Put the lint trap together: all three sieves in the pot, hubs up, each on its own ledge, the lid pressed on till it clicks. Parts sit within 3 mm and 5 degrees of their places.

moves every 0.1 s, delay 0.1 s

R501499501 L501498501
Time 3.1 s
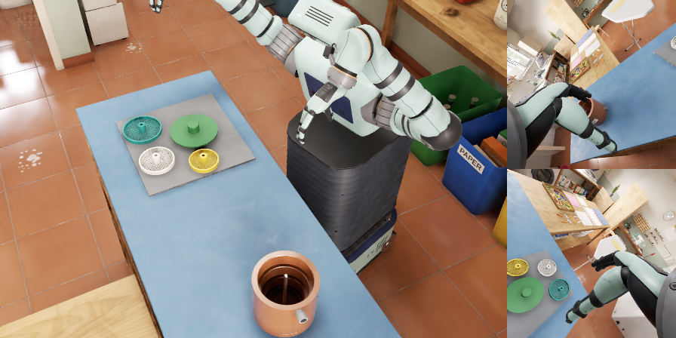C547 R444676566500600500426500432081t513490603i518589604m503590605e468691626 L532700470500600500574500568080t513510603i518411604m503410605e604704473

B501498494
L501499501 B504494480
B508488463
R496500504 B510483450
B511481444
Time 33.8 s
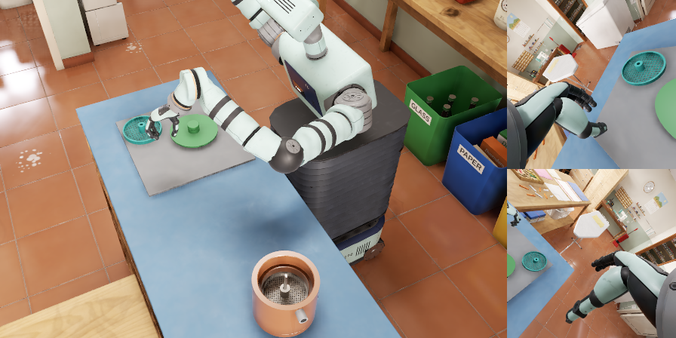C547 R427676607500600500412500453081t513490603i518589604m503590605e465691659 L435748519500600500600500503033t513483604i518438605m503438605e518735484

L473505542500510501500
L473505541500510501500
L473505541500510501500
L474505540500511501500
L476506537500511502500
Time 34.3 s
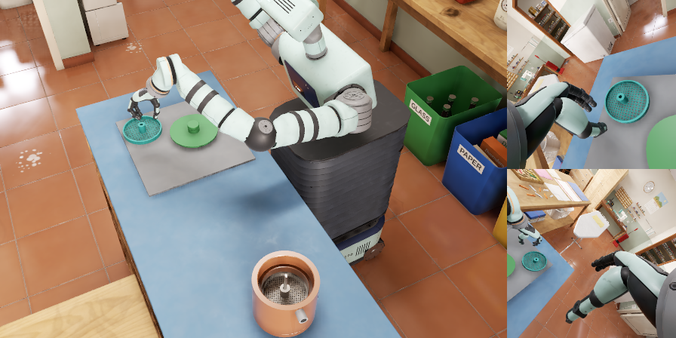C547 R427676607500600500412500453081t513490603i518589604m503590605e465691659 L420751540501600500599499485033t513483604i518438605m503438605e503735504

L481514528500507502500
L487522519500503501500
L494521509
L500514501
L502507498
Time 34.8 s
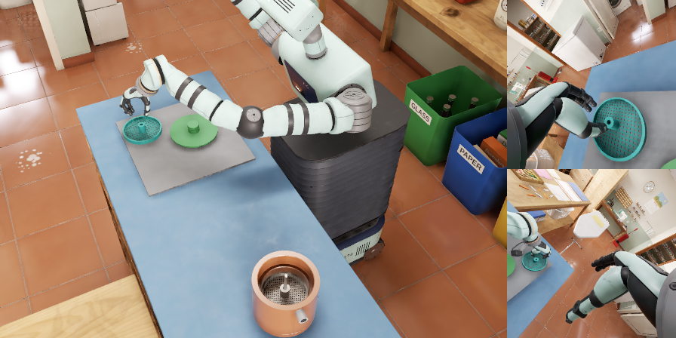C547 R427676607500600500412500453081t513490603i518589604m503590605e465691659 L410760554501600500597499474033t513483604i518438605m503438605e496739519

L502502499
hold
hold
hold
hold
hold
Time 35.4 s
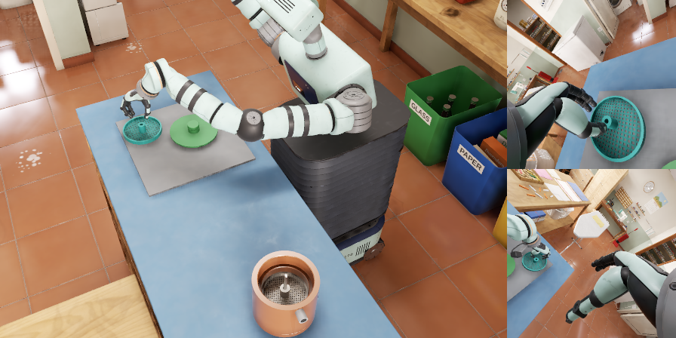C547 R427676607500600500412500453081t513490603i518589604m503590605e465691659 L410763554500600500597500474033t513483604i518438605m503438605e497740518

hold
L503498499
L504498498
hold
hold
hold
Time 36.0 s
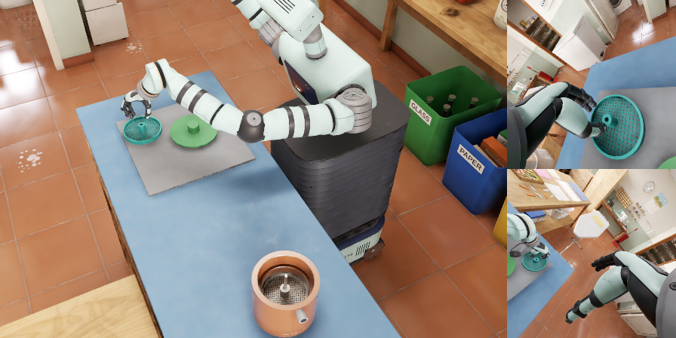C547 R427676607500600500412500453081t513490603i518589604m503590605e465691659 L411763554500600500597500474033t513483604i518438605m503438605e497741517

L502504500
L502510500
L502515499
L502518499t500497500i500502500m500502500
L502516500t500495500i500505500m500504500
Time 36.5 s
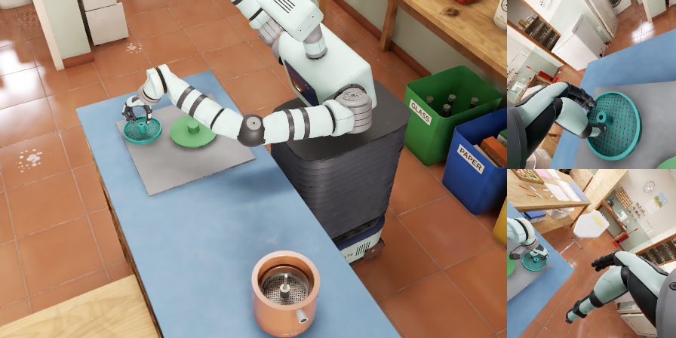C547 R427676607500600500412500453081t513490603i518589604m503590605e465691659 L411769554500600500597500474033t513483604i518438605m503438605e497744516

L502511499
L502505500t500496500i500505500m500504500
L502500500t500496500i500505500m500504500
Li500505500m500504500
Lt500497500i500505500m500504500
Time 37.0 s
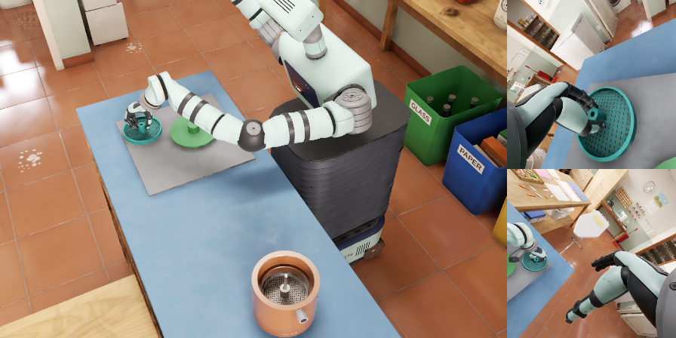C547 R427676607500600500412500453081t513490603i518589604m503590605e465691659 L411773554500600500597500474020t513477604i518445605m503444605e497747515

Lt500497500i500503500m500504500
Lt500501500i500499500m500504501
Li500499500m500504501
Lt500496499i500504499m500500499
Lt501489497i500508498m500501498
Lt500491498i500506499m500500499
L501497500t500491498i500505498m500502499
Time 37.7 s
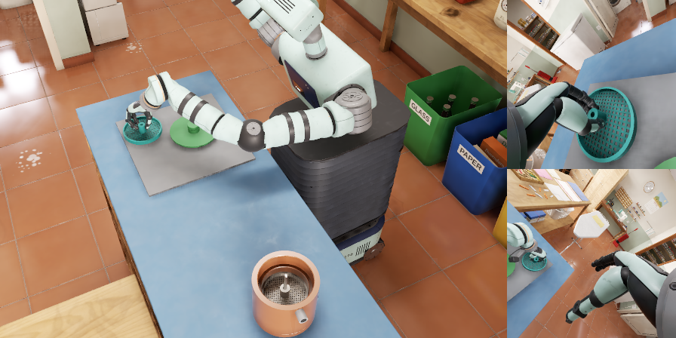C547 R427676607500600500412500453081t513490603i518589604m503590605e465691659 L411773554500600500597500474015t513476604i518448605m503447605e497747515

L502491500t501491498i499506498
L503483498t501490498i499507498m500503499
L507473493
L511466486500499500500t501490497i500508498m501504499
L518471477500495500500t502489497
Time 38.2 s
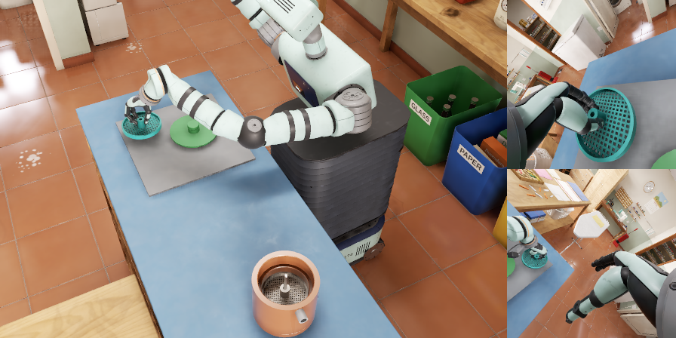C547 R427676607500600500412500453081t513490603i518589604m503590605e465691659 L411767552500600500597500474014t513475604i518448605m503447605e497744514

L523482468500491500500t502488496i500509497
L527488462500489500500t502486496i499510497m500505498
L529489459500489499500
L530489458501490499500
L530490458501490499500i499510496
